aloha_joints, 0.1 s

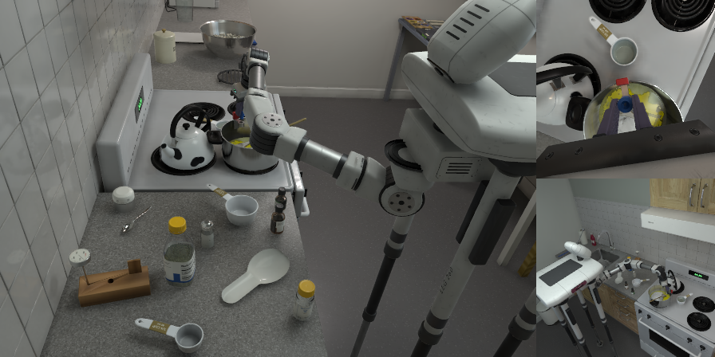R joints 19 100 83 73 93 85 -37, 612 -563 1075, 17 -26 -95, -83 -56 0, 23. Torso joints 678. Base. Camera 685 814 1781, -11 -80 -58, -99 8 7
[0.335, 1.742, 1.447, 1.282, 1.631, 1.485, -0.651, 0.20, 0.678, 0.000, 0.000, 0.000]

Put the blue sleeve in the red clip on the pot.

[0.331, 1.726, 1.460, 1.295, 1.645, 1.466, -0.659, 0.12, 0.678, 0.000, 0.000, 0.000]
